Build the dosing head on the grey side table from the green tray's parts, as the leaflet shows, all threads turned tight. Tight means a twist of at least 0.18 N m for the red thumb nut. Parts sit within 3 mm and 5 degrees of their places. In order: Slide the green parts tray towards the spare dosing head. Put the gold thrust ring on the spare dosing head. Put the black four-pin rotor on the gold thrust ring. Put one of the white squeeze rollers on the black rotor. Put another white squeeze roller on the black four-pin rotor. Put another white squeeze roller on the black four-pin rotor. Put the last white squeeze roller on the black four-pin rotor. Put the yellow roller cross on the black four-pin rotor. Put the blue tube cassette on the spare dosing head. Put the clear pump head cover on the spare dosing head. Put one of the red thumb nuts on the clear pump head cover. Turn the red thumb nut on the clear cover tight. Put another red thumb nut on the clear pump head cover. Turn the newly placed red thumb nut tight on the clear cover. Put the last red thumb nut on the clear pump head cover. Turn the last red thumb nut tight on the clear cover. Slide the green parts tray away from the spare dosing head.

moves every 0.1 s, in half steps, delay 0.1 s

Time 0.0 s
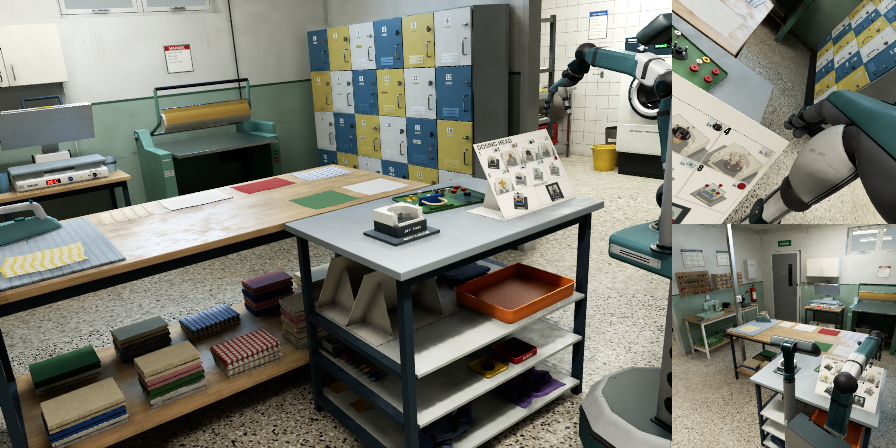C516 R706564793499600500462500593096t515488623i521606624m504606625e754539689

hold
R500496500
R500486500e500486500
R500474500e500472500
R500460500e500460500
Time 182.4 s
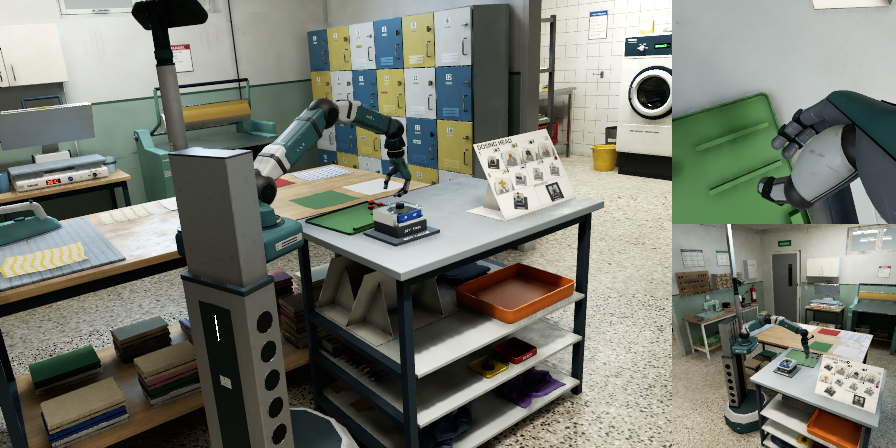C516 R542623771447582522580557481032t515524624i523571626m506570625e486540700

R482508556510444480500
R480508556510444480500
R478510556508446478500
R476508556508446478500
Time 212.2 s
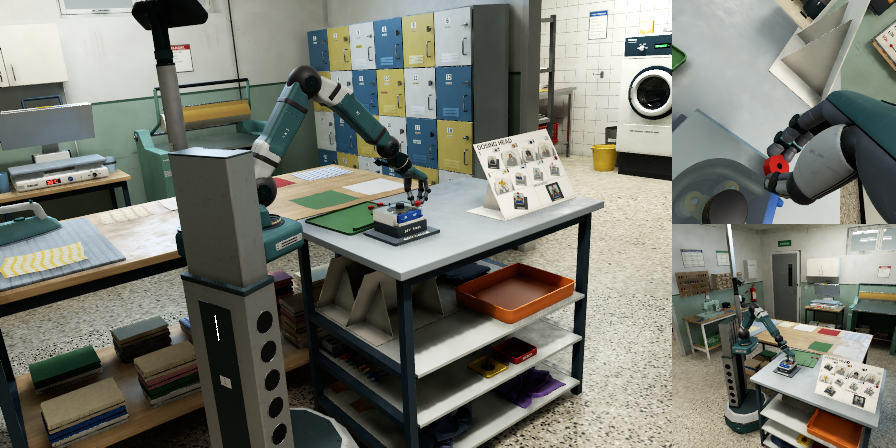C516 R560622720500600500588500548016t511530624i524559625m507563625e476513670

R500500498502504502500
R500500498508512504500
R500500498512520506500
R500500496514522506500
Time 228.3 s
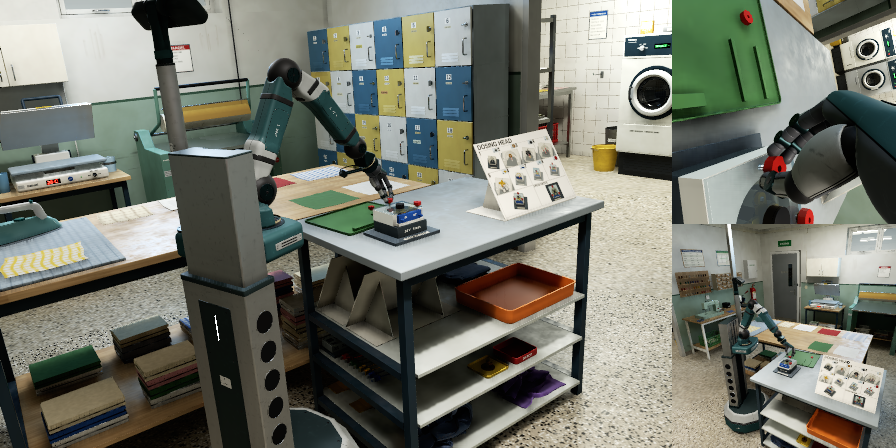C516 R535620730534592483538503593017t515529625i524559625m507563625e462507671

R500504500
R500502500
hold
hold
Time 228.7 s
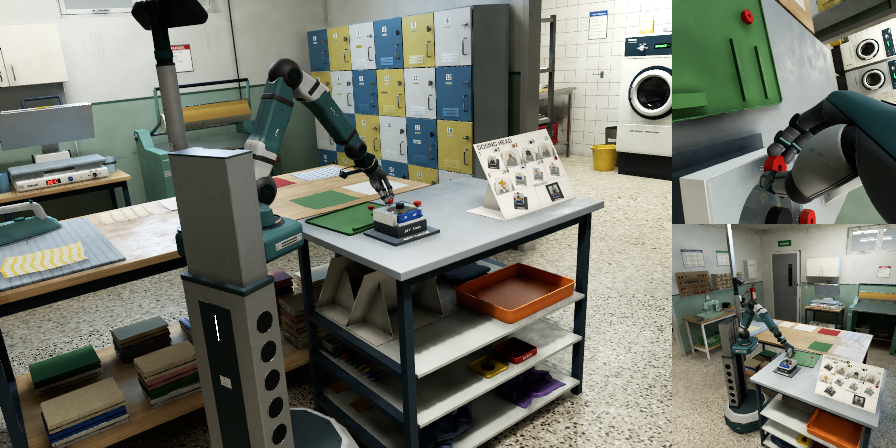C516 R535621730534592483538503593018t515529625i524560625m507564626e462507671

Rt500504499i500498500m500497499
Rt500501500i500501500m500500501
Rt500498500i500502500m500502500
Rt500496500i500504500m500504500
Rt500494500i500509500m500506499
Rt500497500
R500500500i500505500m500502500
hold
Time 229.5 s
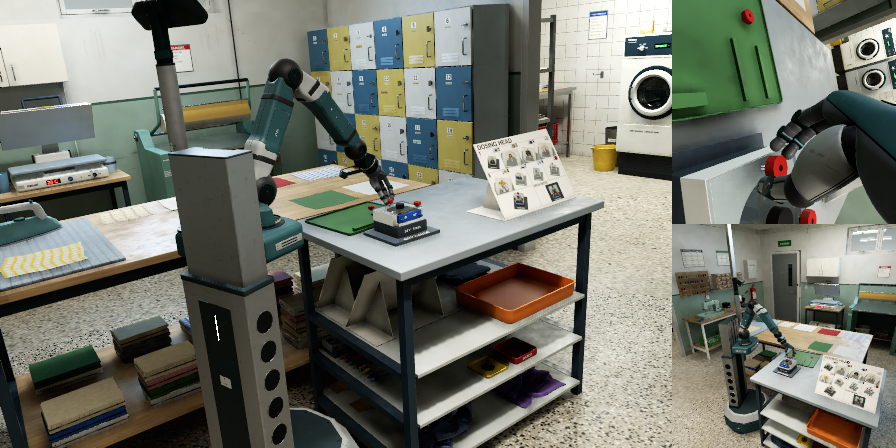C516 R535621730534592483538503593030t515524625i524568625m507570625e463507671

R500500500502506504500
R500498502508514508500m500499500
R500498506512522514500
R502498506514526516500
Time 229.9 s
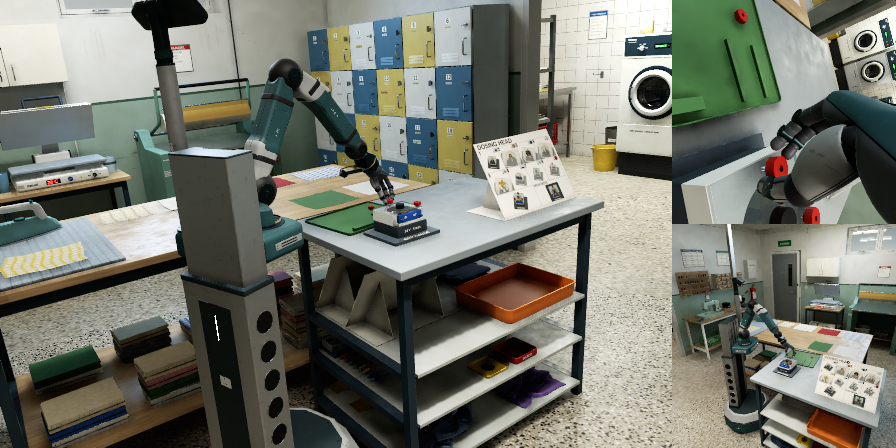C516 R535621730530594484543501590030t515524625i524569625m507569625e463507671

R500500506516530518500t500501500
R496500504516530518500
R492500502516530518500
R490498502516530518500
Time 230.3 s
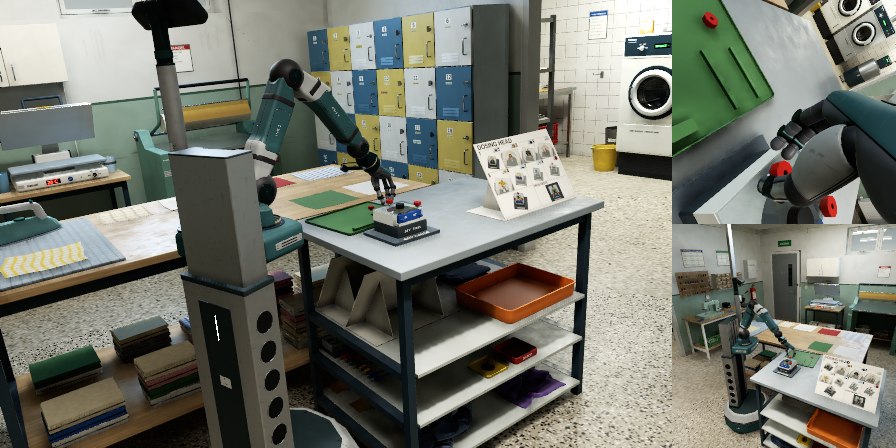C516 R534621732514598490561499579029t515525625i524569625m507569625e463507671

R488498502514530518500
R488500500514526516500
R490500500510518512500
R496500500504510506500
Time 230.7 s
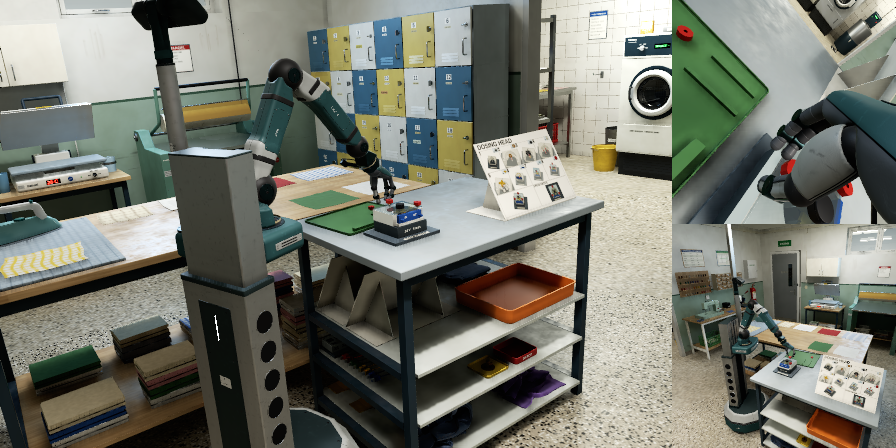C516 R531621732501600499576499565029t515525625i524569625m507569625e463507671

hold
hold
hold
Rt500504500i500498500m500499500
Rt501513497i499494498m500495498
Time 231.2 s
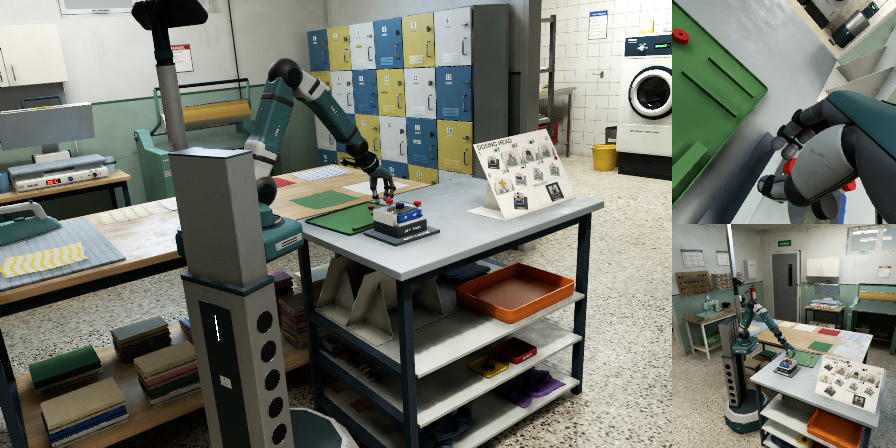C516 R531621732500600500577500563029t515525625i524569625m507569625e462507671

Rt500505499i500497500m500498500
Rt501512496i499494498m499494498
R510500492500502500500t501516494i499492498m499491497
R526498476500508500500t501514495
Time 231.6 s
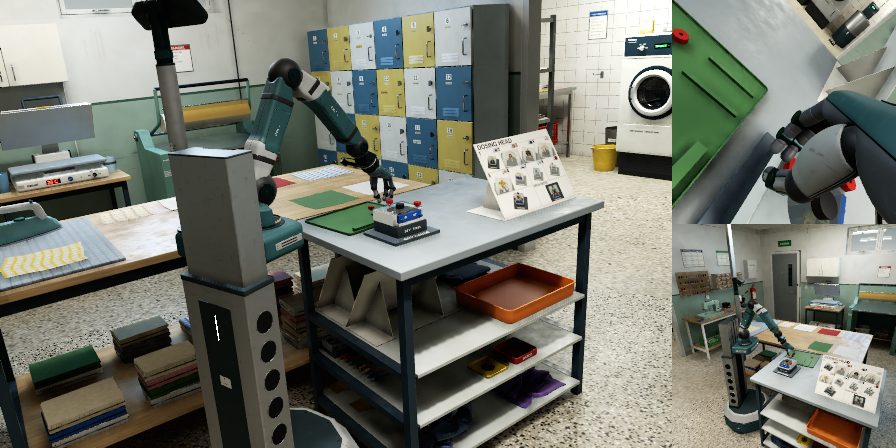C516 R531621732500600500577500563012t516537622i523563624m506565624e462507671

R534498458500512500500t500505499i500497500m500494498
R530500440500514500500t498483506i501507503m499499501
R532502450t493478507i501507502
R546504482t488473508i500504501m499495500
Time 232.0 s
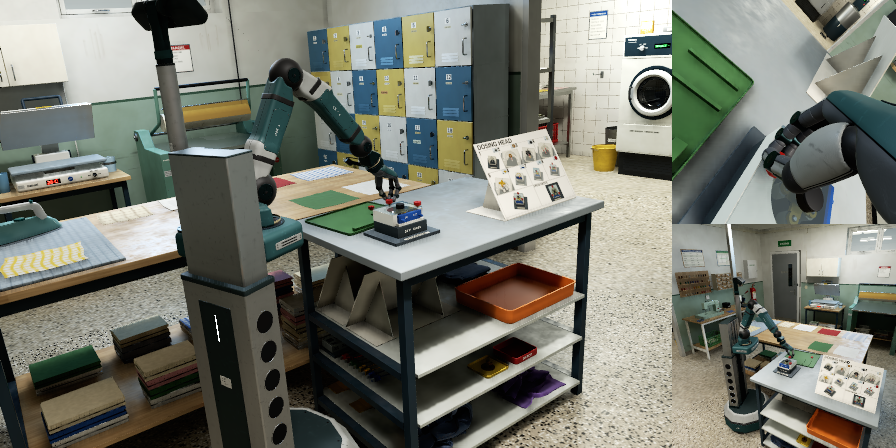C516 R536620728500600501581499558005t529546619i525565626m507568626e463507669

R538510510t482475505m500497499
R504516526498494500500t485485502m500500499
R476506536500490498500t489495499i500499499
R472496542500488498500t495501499i500499500m500501500
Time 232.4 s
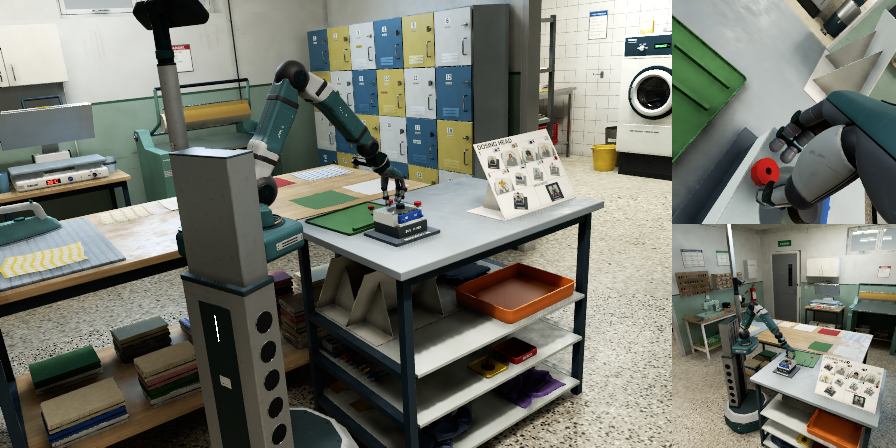C516 R540621729500600500581501559034t511516626i524566626m506565625e467509671

R472500534500490500500t498505499
R462502506t505510499
R468500476500500500500t507510500
R502498462500508500500
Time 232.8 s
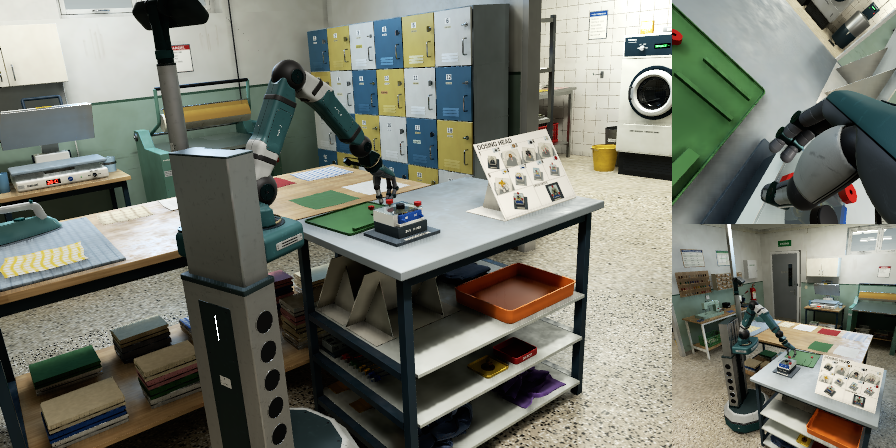C516 R533621733500600500577500564028t510523625i524565626m506565625e464508672

R530502456500512500500
R530502448500514500500t502502500
R528500462500510500500m499496499
R538500500
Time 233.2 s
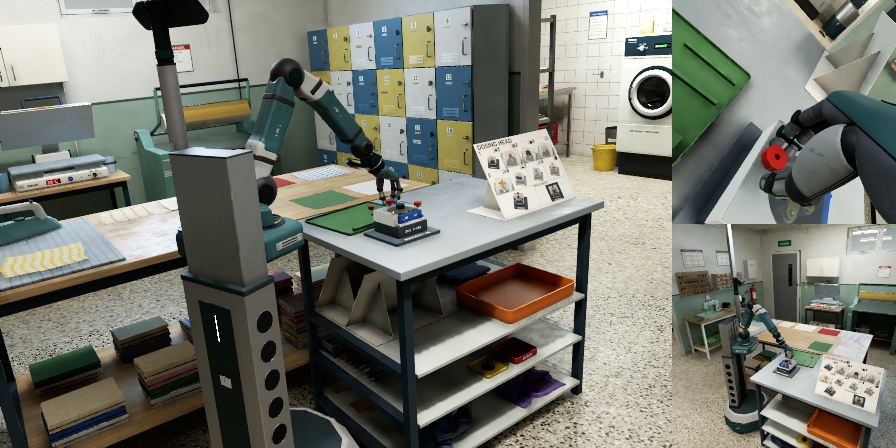C516 R537621725500600500582499558026t515528625i525571627m506566625e464507669

R532502530498498500500i498493498m500499500
R498502534500494500500i499497499
R472498534500490500500i500499500
R474500546500490500500t508507499i500501500
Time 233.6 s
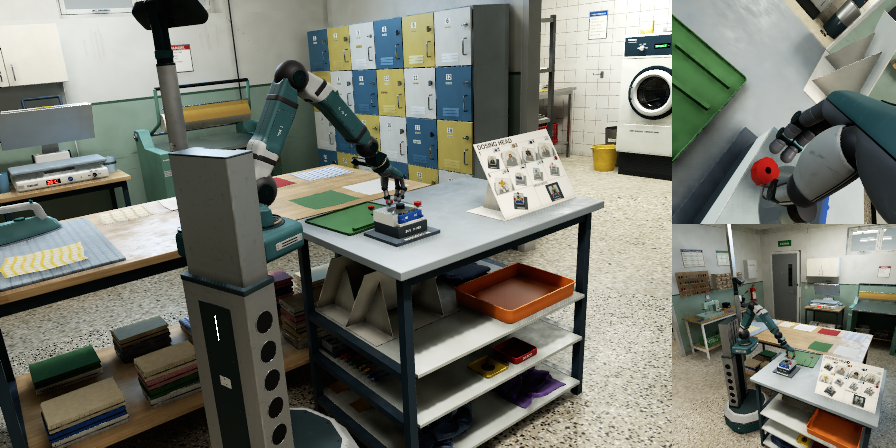C516 R539621729500600500581500559027t508523625i523564625m506565625e467508671

R476502540500490500500t510509499
R464502508t507511498
R470498476502500500500t501504499
R502498462502508500500t498499500
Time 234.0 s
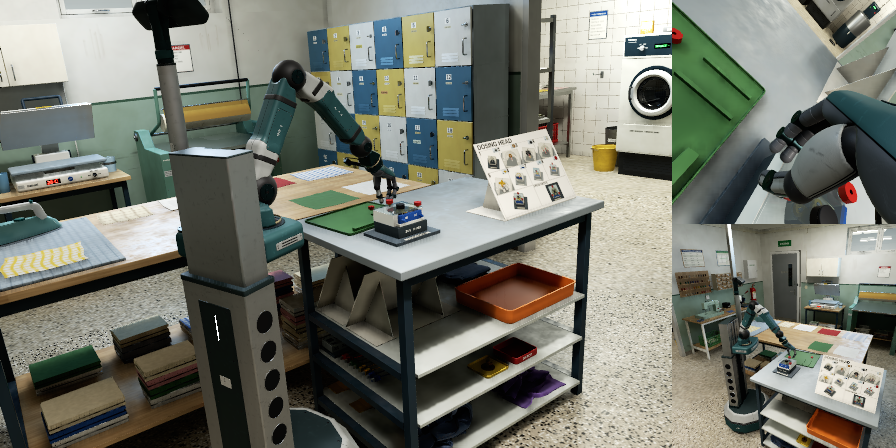C516 R533621733500600500577500564020t518530624i523565625m506565625e464508672

R526502458500512500500
R528502448500512500500
R528500462500510500500
R538500502
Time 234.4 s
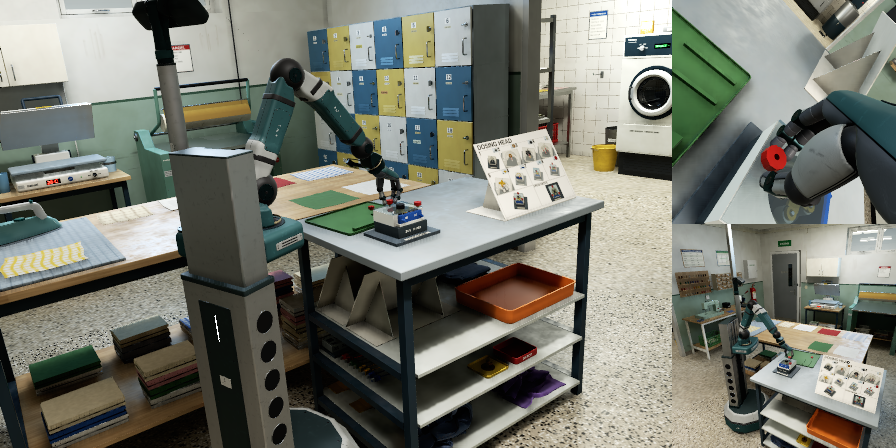C516 R537621725500600500582499558024t516529624i525571626m506566626e464507669

R530502530498498500500i499494499
R498502534498492500500
R472500534500490500500i500499500
R474502546502490500500t508507500i500501500
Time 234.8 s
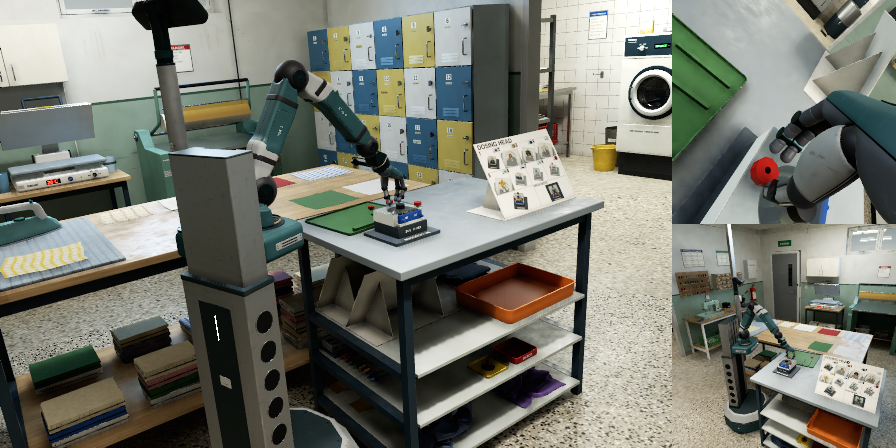C516 R539621729500600499580501559027t507523624i523564625m506565625e467509671

R474502540502492500500t510510500
R464500508500494500500t507512499
R470498476500500500500t502504499
R502498462500506500500t499499500
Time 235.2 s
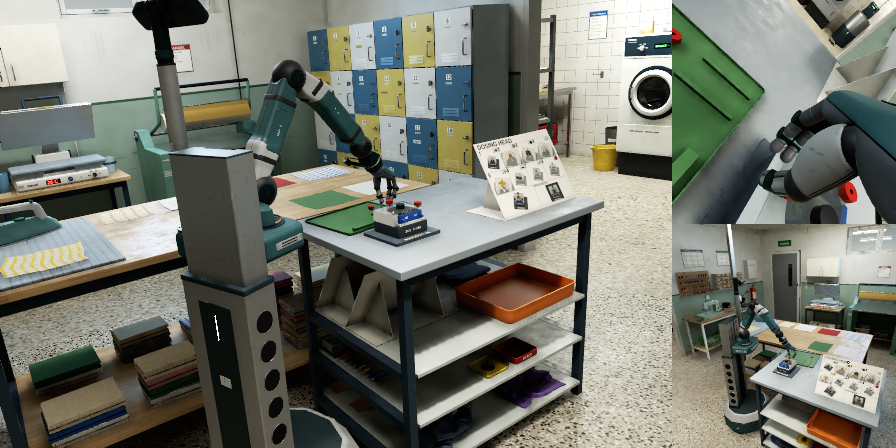C516 R533621733500600500577500564019t517531624i523565625m506565625e464508672

R528502458500512500500t498497500
R528502450500514500500t498498500
R528500462500510500500
R538500500i500497500
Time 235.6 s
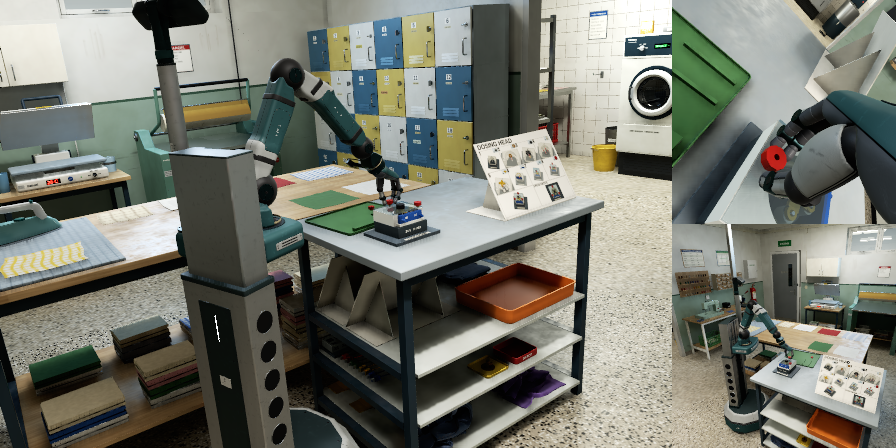C516 R537621725500600501582500557024t516529624i524571626m506566626e464507669

R530502530498498500500i499494499
R496502534500494500500
R472500534500490500500i500499500
R474502546500490500500t508506500
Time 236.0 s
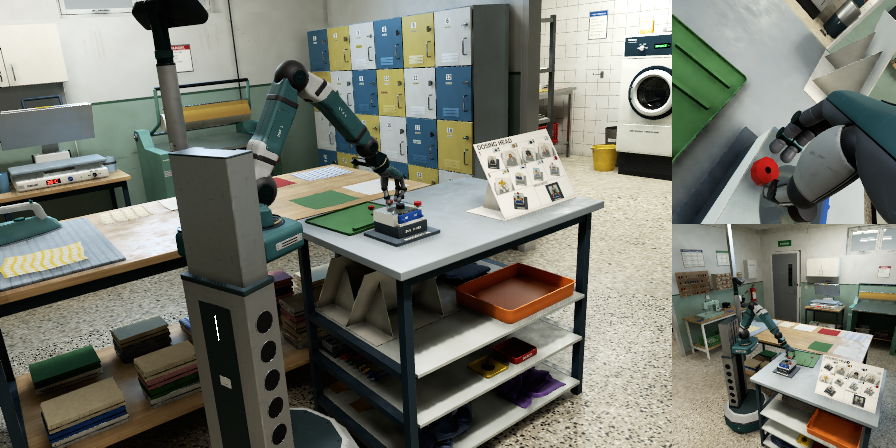C516 R539621729500600500581500559027t507523624i523565625m506565625e467509671

R476502540500490500500t510509500i500501500
R464500508t507511499
R470498476502500500500t502504499
R502498462502508498500t499500500
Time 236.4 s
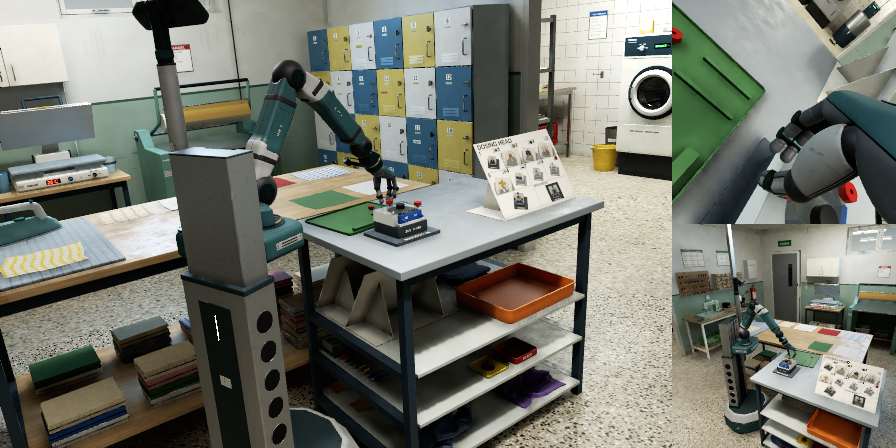C516 R533622733500600500577501564020t518530624i524565625m506565625e464508672

R528502458500512500500t498498500
R528502450500512502500t498498500
R526500462500510500500
R538500502500504500500i500497500
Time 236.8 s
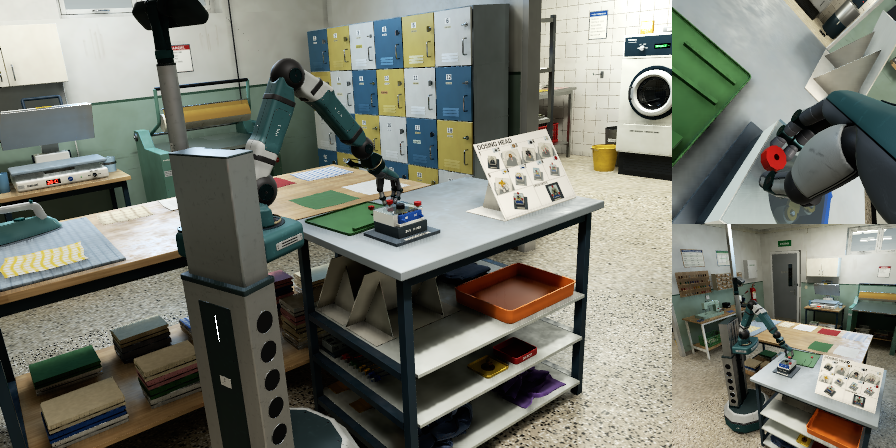C516 R537621725500600500582500557024t516529624i524570626m506566626e464507669

R530502530498498500500i499494499
R498502534498492500500
R472500534500490500500i500499500
R474502546502490500500t507507500
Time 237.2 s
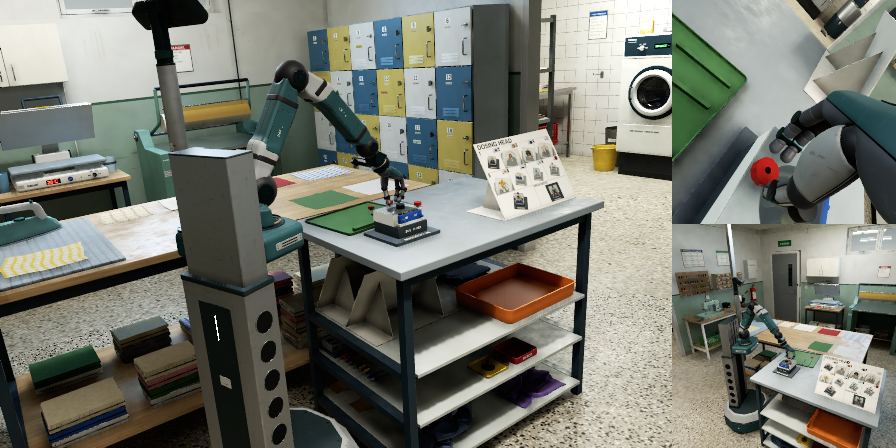C516 R539621729500600499580501560027t508522624i524565625m506565625e467509671

R474502540502492500500t510510500i500501500
R464502506500494500500t507512499
R470498474500500500500t502504499
R502498462500508500500t499499500
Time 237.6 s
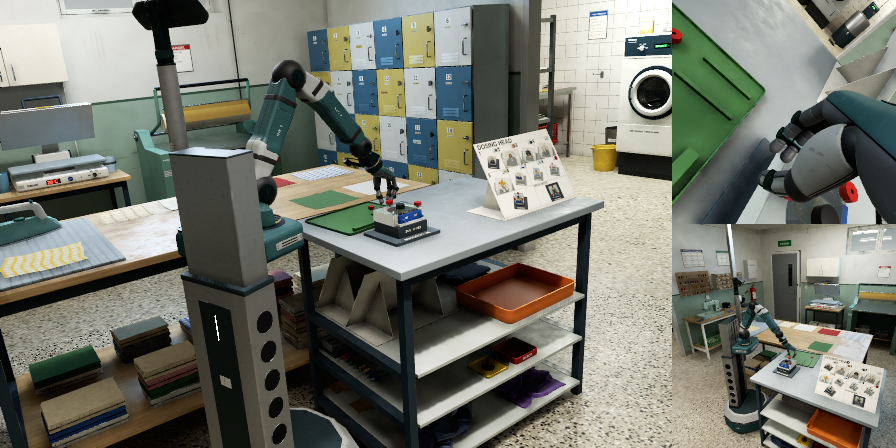C516 R533622733500600500577500564019t517531624i524565625m506565625e464508672

R528502460500512500500t498497500
R528504450500512500500t498498500
R528500462500510500500
R538500500
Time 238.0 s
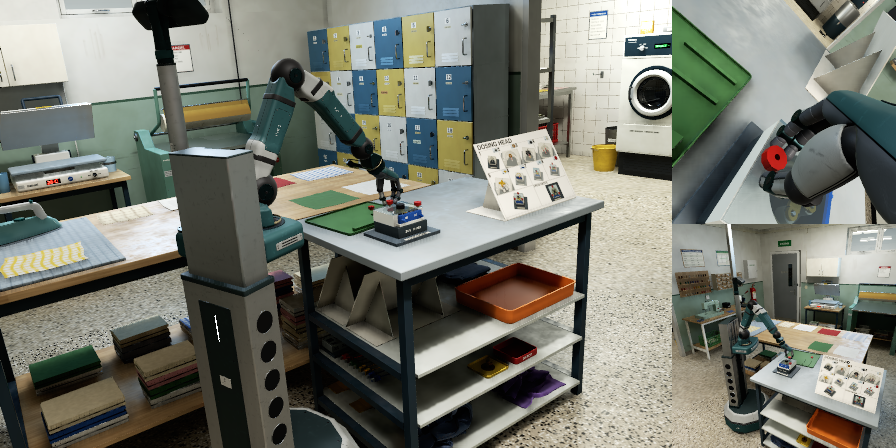C516 R537622725500600500582500558025t516529624i525570626m506566626e464507669

R530502530498498500500i499494499
R498502534500492500500
R472500534500490500500i500499500
R474500546500490500500t508506500
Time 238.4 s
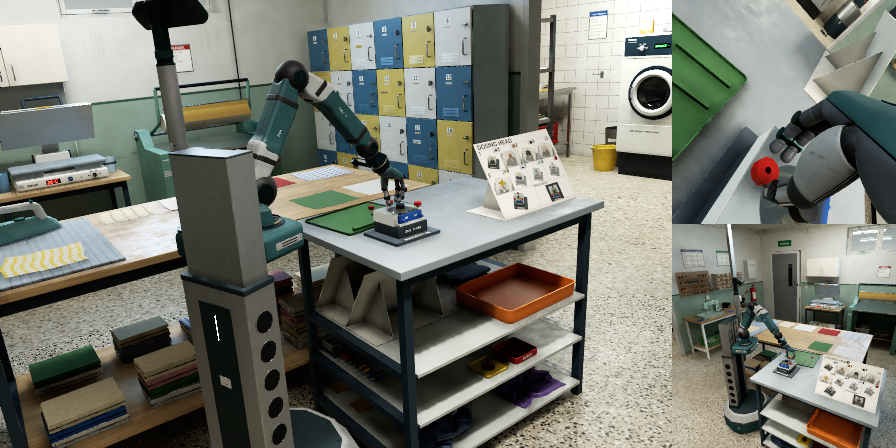C516 R539622729500600500581500559027t507523624i523565625m506565625e467509671

R486502548500492500500t510510500i500501500
Rt507512499
R498500508t502504499
Rt499499500
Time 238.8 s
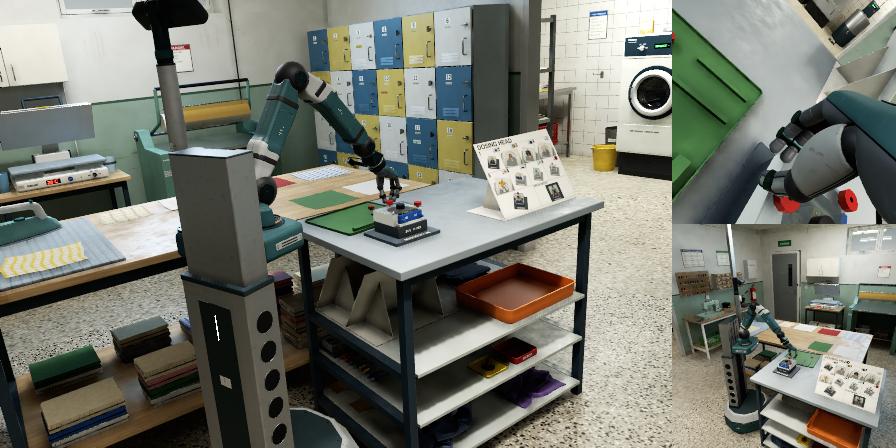C516 R537622736499600500578501563019t517531624i524565625m506565625e467509674

hold
R500500500t498498500
R496498496
R478498484500498498500
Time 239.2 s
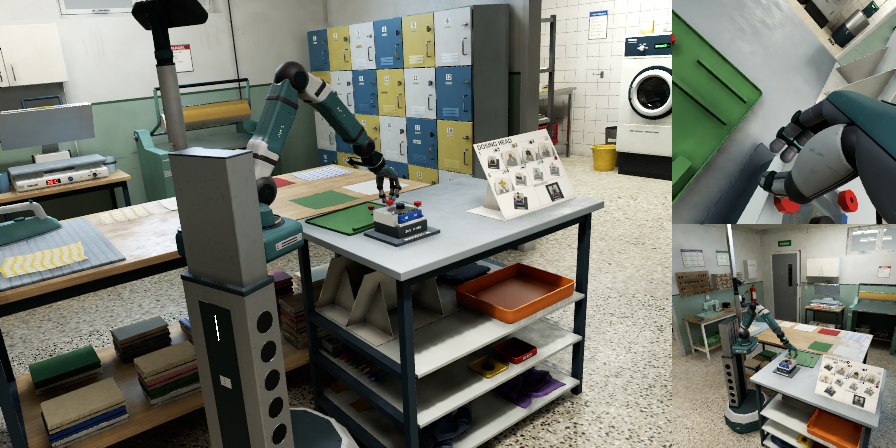C516 R537622736500600500578500563021t516529624i524565625m506565625e466509674

R464500474
R486500464500504500500
R520500460500510500500
R532502454500514500500
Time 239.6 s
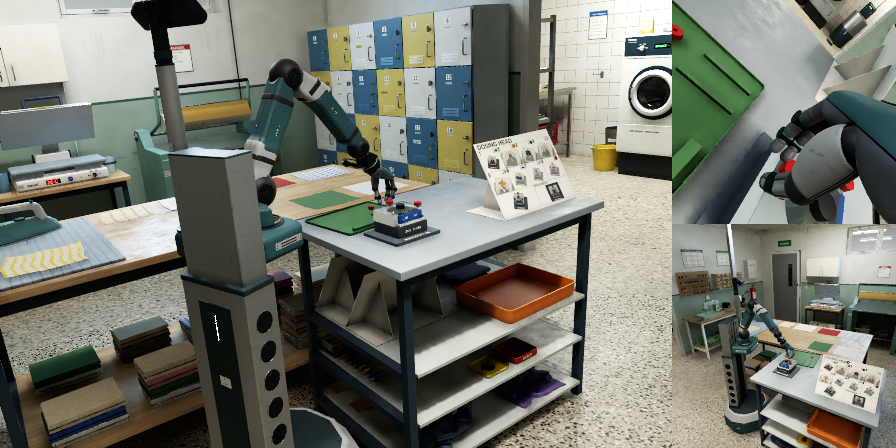C516 R533621730501600500578499562023t515528624i524565625m507567626e463507671

R526502450500512502500
R530500480
R538502518i499494499
R516502534500496500500
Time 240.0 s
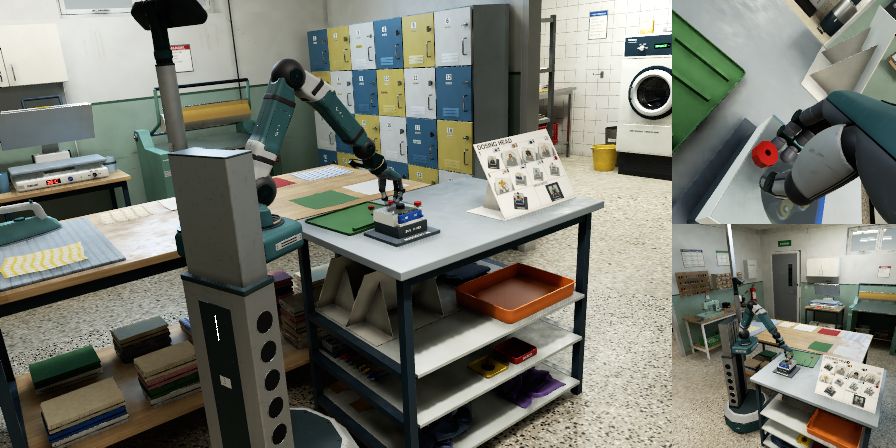C516 R539622725500600500582500557023t515528624i524567625m506565625e465507669

R482500532500492500500i500499500
R470500540500488498500t505505500
R476500548500488498500t510507500
R472502526t510511499
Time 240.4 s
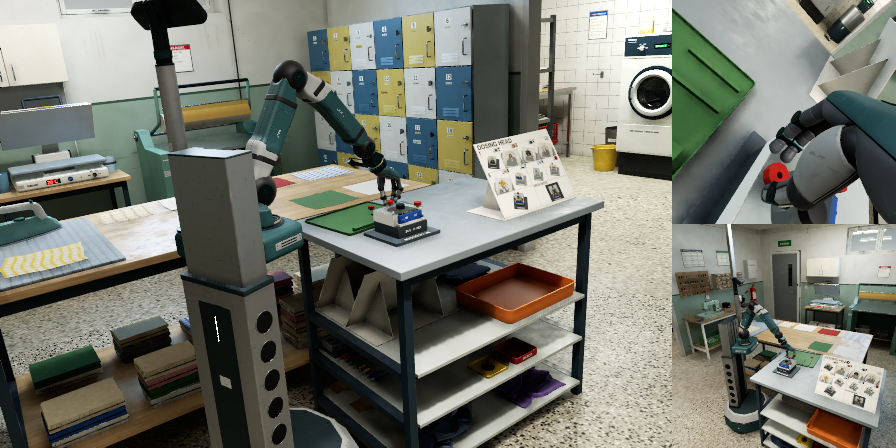C516 R537622732500600500578500562029t511521625i524565625m506565625e466509672

R462502490t506510499
R482498466502504500500t500502500
R516498462500510500500t498498500
R532502456500512502500t497497500
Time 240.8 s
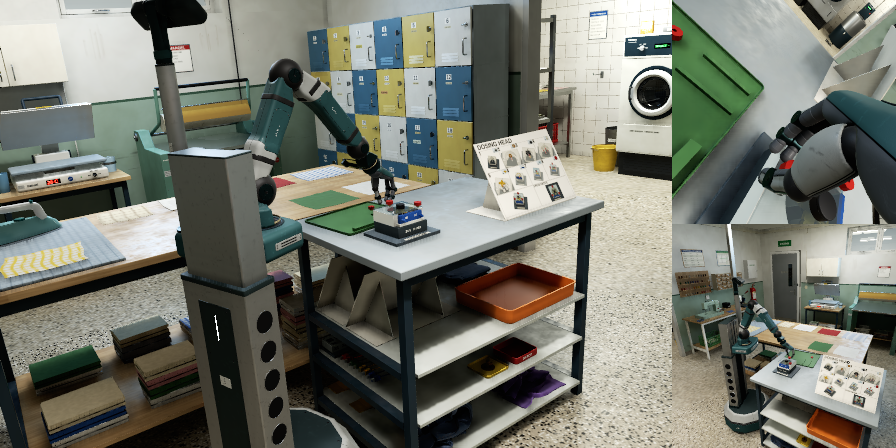C516 R533621730501600501578499562020t518531624i524565625m507567626e463507671

R528502450500512502500
R532500480
R538502516
R516502534498494500500i499496499
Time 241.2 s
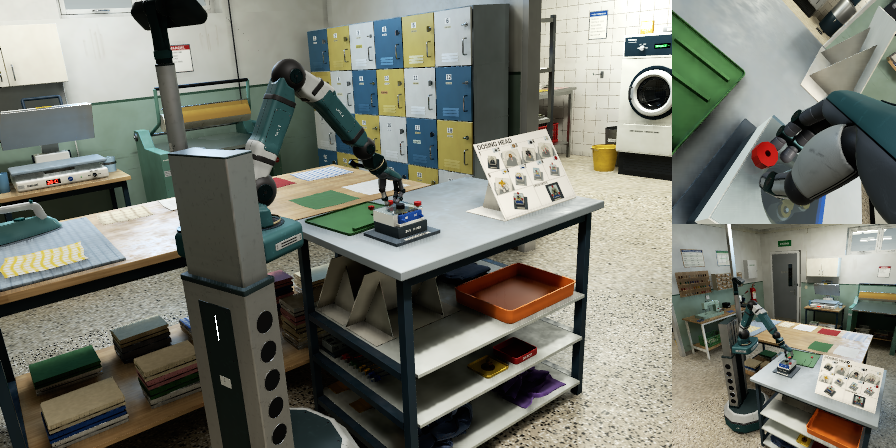C516 R539622725500600500582500557022t515528624i524566626m506565625e465507669

R482500532500490500500i500499500
R470500540500490500500t505506500
R474500548502490500500t510507500
R470500526t510511499
